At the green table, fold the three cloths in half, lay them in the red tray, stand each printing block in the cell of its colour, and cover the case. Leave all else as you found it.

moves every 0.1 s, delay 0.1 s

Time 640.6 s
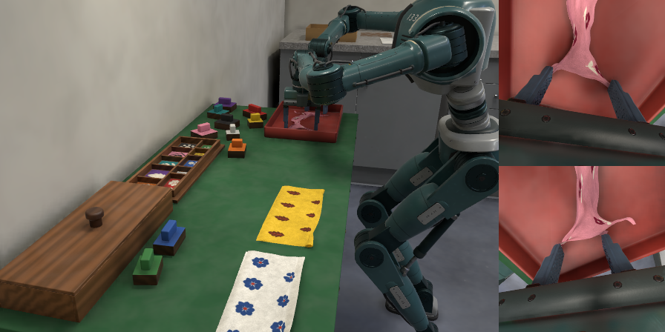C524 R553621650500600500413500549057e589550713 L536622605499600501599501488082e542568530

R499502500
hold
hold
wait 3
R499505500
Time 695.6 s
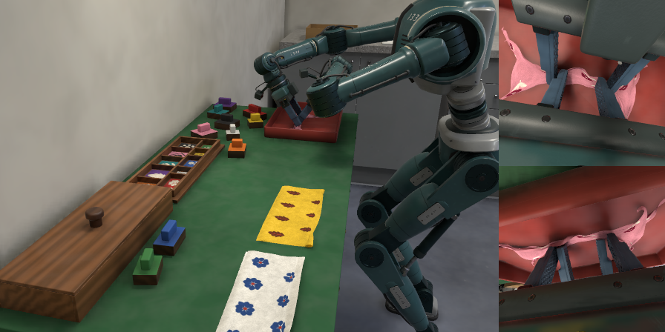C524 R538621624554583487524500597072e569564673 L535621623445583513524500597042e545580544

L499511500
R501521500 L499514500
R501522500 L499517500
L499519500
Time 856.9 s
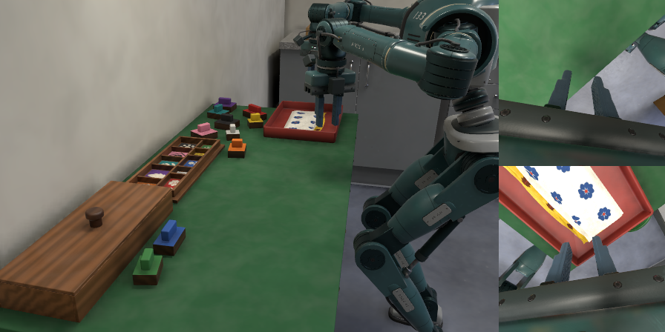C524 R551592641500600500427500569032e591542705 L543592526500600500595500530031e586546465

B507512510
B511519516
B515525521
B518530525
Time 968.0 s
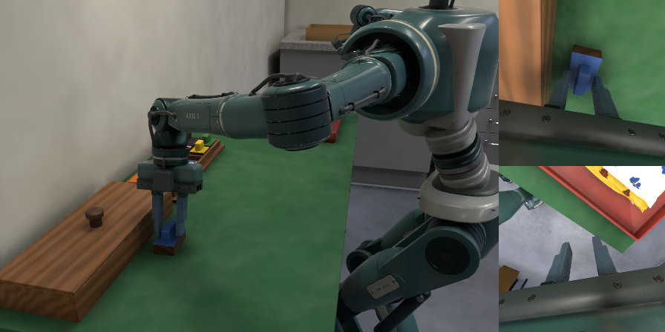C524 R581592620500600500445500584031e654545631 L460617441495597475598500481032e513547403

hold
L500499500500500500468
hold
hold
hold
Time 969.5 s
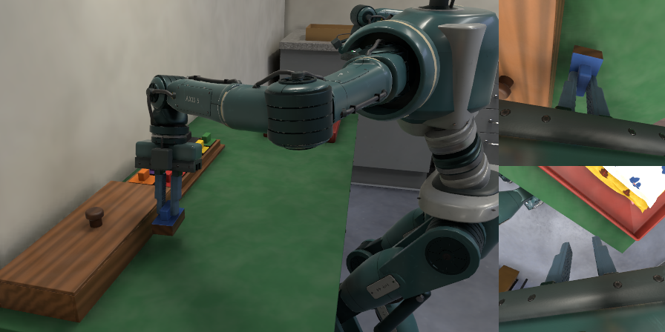C524 R581592620500600500445500584031e654545631 L459606443495597475598500481015e514546402

L500481537
L500490546
Re500500499 L500496550499501500500e469500529
L500499548e469499531
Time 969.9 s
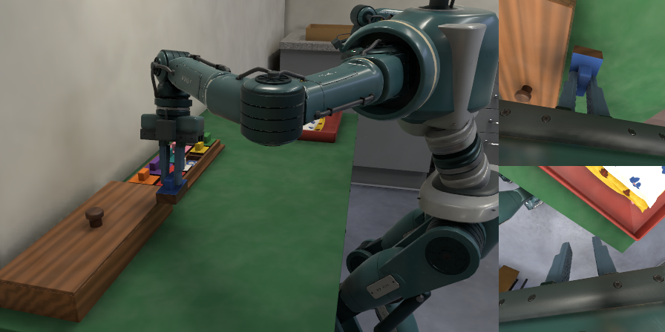C524 R581592620500600500445500584031e654545631 L459599459495597475598500480015e505548409

L500500546e473499531
L500501544e476502532
L500500543e478500532
L500500541501501500500
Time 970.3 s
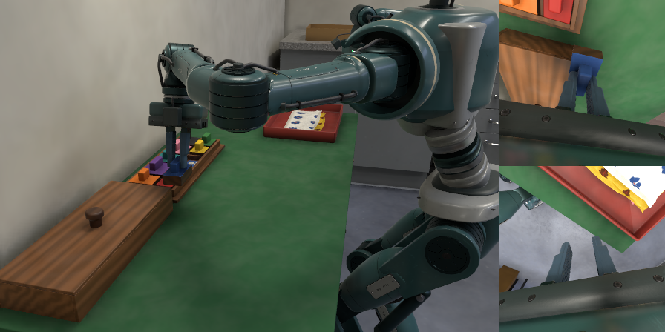C524 R581592620500600500445500584031e654545631 L459599478495596474598500479015e494547422

L500500542
L500500544
L500500547500501500500
L500500548
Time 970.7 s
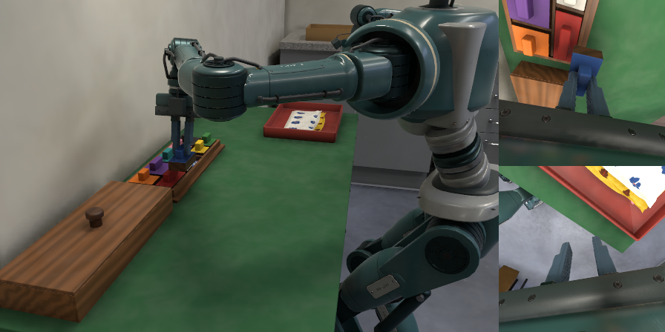C524 R581592620500600500445500584031e654545631 L459599497495597475598500478015e486548437

L500500550
L500500550e491497547
Re500498499 L500502549
L500504545500501500500
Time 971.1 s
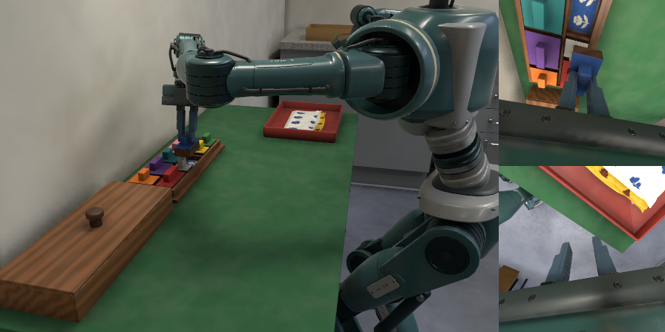C524 R581592620500600500445500584031e654546631 L459599518495597475598500478015e480548456

L500510534
L500515521
L499520510
L500522505
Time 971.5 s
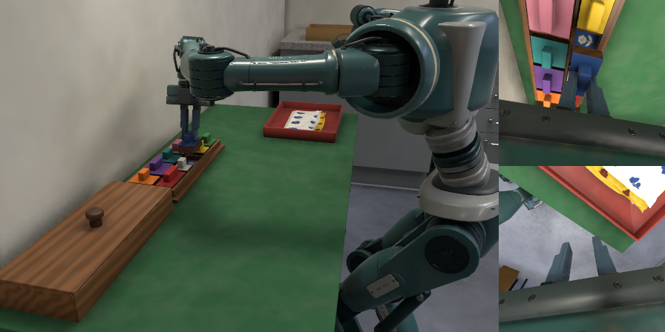C524 R580592620500600500445500584031e654545631 L458603530495597474597499477015e480549471

L500515502
L500505500
hold
hold
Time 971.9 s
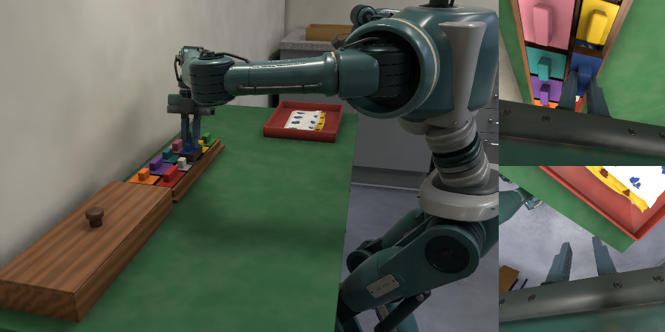C524 R581592620500600500445500584031e654545631 L458609531494597475597500477015e480552472

L500502500
L500503500
L500505500
L500506500
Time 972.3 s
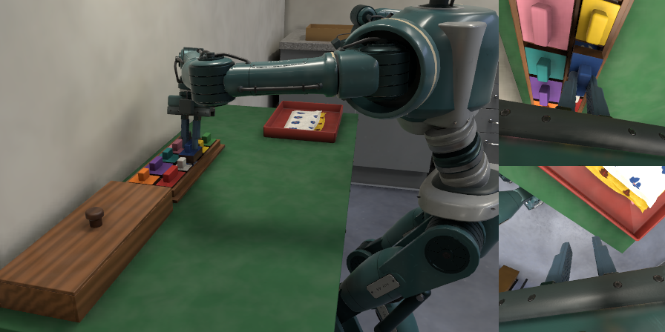C524 R581592620500600500445500584031e654545631 L458610531494597475597500477015e480552472

L500506500
L500505500
L500506500
L500506500
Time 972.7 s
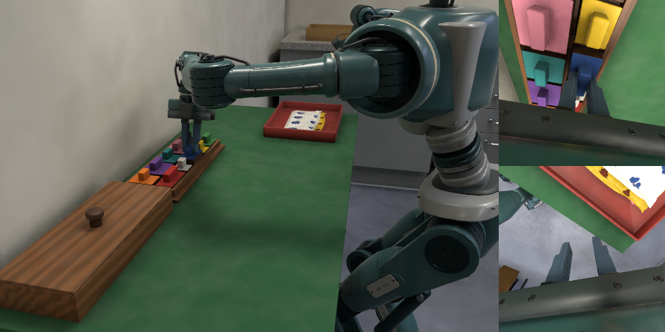C524 R581592620500600500445500584031e654545631 L458612531494597475597500477015e480553472

L500506500
L500505500
hold
hold
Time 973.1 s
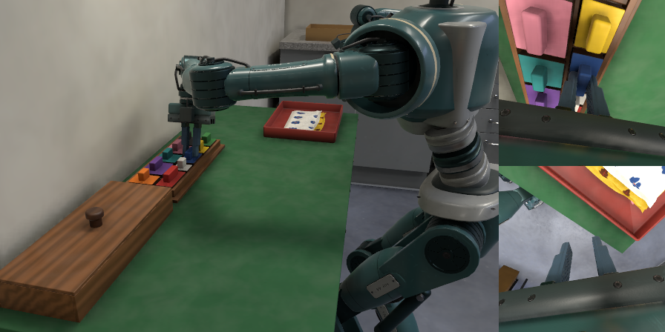C524 R581592620500600500445500584031e654545631 L458614531494597475597500477015e480555473

hold
L500500500500500500516
hold
hold
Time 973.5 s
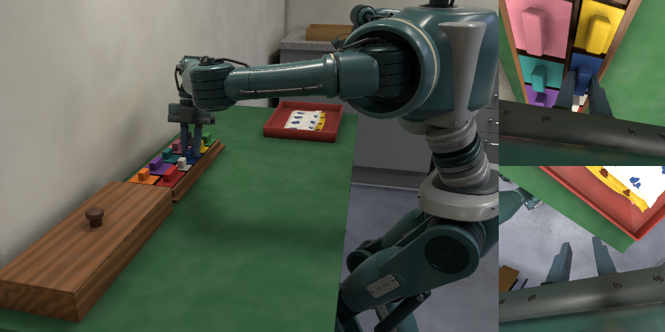C524 R581592620500600500445500584031e654545631 L458615531494597475597500477025e480555473

hold
hold
hold
L500490500
L500479499501500500503
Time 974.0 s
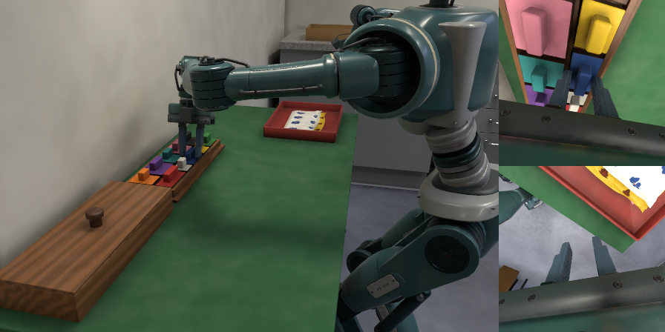C524 R581592620500600500445500584031e654545631 L458614531494597474597499477031e480555473

L497472493
L493472484
L490477473501500500500
L488484465502500500504
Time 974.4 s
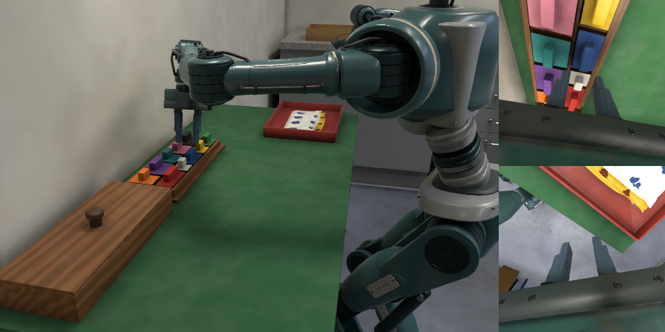C524 R581592620500600500445500584031e654545631 L457604528494597475597500477034e480551469

L485488456
L483490451501500499500
L482491449502500499500e508494456
L483493450502500499503e510494458
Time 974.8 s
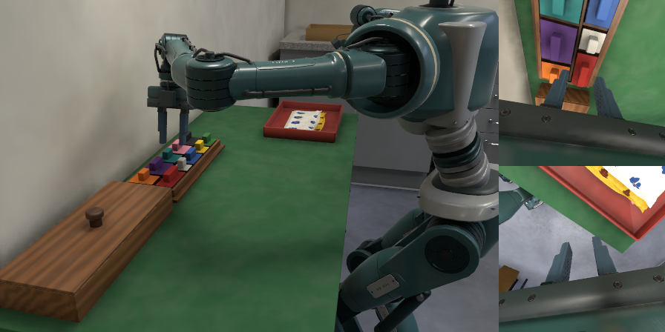C524 R581592620500600500445500584031e654545631 L451599510495597478597500477038e481549452

L484496451502500500500e511496462
L485498454
L485498456501500500500
L485499457501500499503
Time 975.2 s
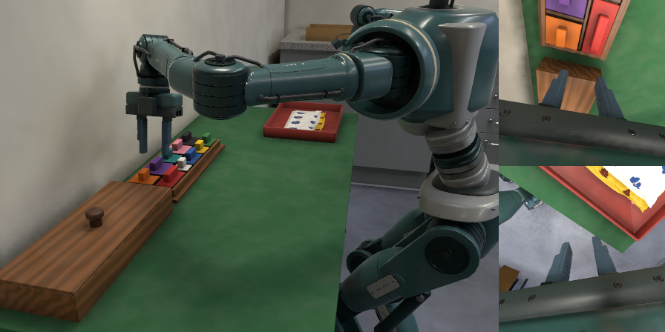C524 R581592620500600500445500584031e654545631 L444596487495598481597500477041e486547436

L485500455502500499500
L483500452
L483500450502500500500
L483501449502500500504
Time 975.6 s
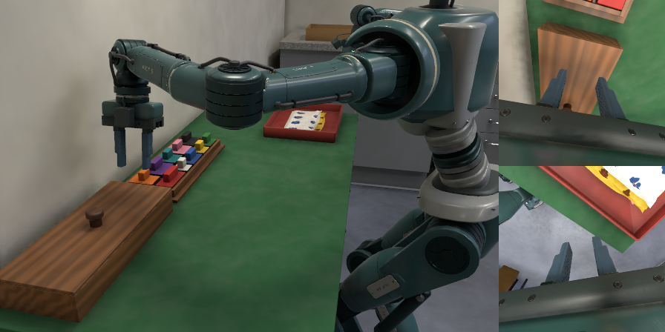C524 R581592620500600500445500584031e654545631 L437596468496599483597500477044e492547425

L483500450
L484500454501500500500
L487501460501500500500
L489504465501500500500
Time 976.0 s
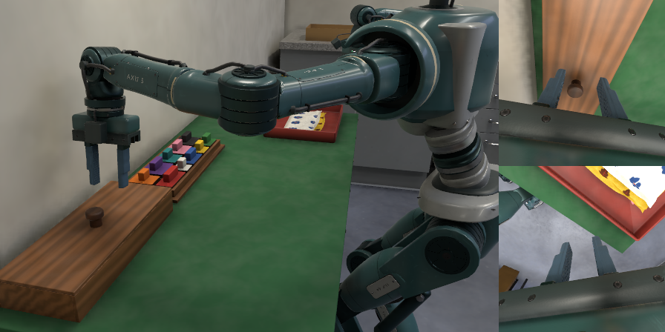C524 R581592620500600500445500584031e654545631 L431596447497599486597500477048e497547418

L491507472
L493509478
L496506488
L499503495
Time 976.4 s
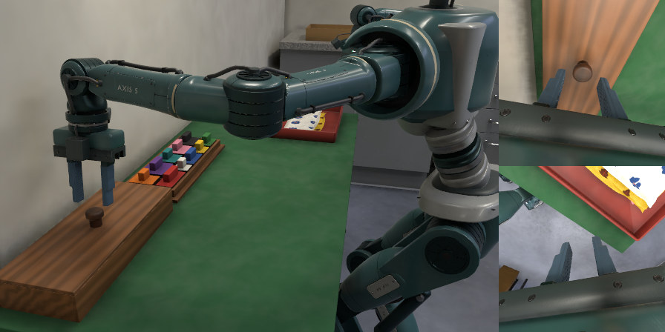C524 R581592620500600500445500584031e654545631 L428599436497599487597500476048e499548415

hold
hold
L500505500
L501510500
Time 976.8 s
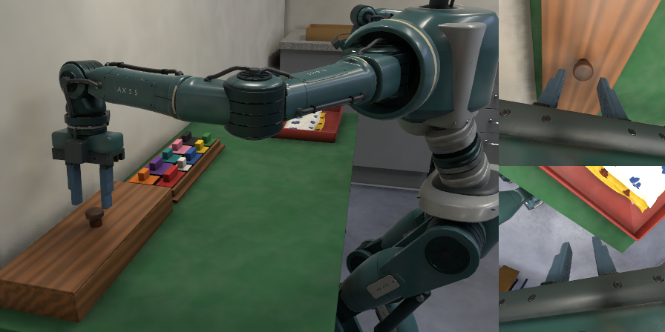C524 R581592620500600500445500584031e654545631 L428600436497599487597500477048e499548415

L501514500
L500514500
L500514500
L501512500
